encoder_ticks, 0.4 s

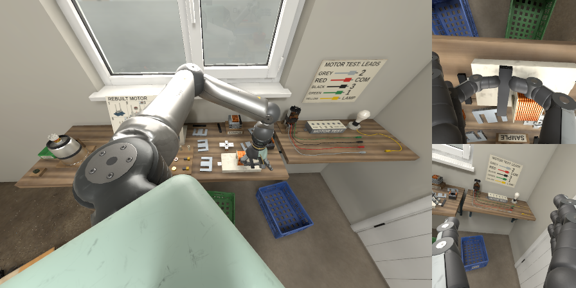R joints -25 59 66 120 -59 30 144, 472 -407 466, 75 65 -13, 64 -66 38, 126, tips 0 -75 145, 23 74 147, 0 74 147, -23 74 147. L joints 94 47 -111 104 -71 -2 107, 505 260 74, 1 0 -100, -77 64 0, 10, tips 0 15 128, 23 -90 140, 0 -12 130, -23 -84 143. Torso joints 734. Base. Head 50 47. Camera 105 59 680, 43 52 -74, 77 -64 0
1769,2714,2800,3418,1380,2387,3685,126,0,-75,145,23,74,147,0,74,147,-23,74,147,3118,2577,782,3226,1237,2024,3261,10,0,15,128,23,-90,140,0,-12,130,-23,-84,143,734,0,0,2048,2621,2588

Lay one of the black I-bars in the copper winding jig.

1772,2720,2805,3417,1378,2389,3693,126,0,-75,145,23,74,147,0,74,147,-23,74,147,3087,2562,768,3204,1268,2008,3263,0,0,1,120,23,-90,139,0,11,114,-23,-89,140,728,0,0,2048,2621,2588
